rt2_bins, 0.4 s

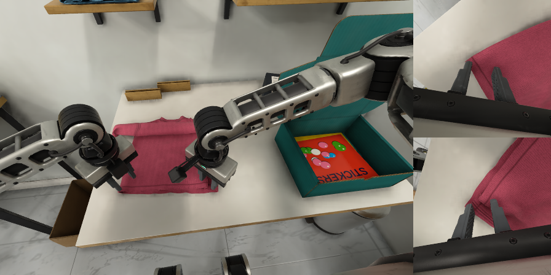R 328 -46 813, 2 3 -100, 72 69 3, 29. L 360 177 814, 0 0 -100, 70 -72 0, 35. Base. Head -8 50. Camera 116 -11 1248, 64 -9 -77, -14 -99 0

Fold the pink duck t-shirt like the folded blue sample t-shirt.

0 127 128 120 129 127 128 189 128 128 119 128 128 128 174 128 128 128 128 128
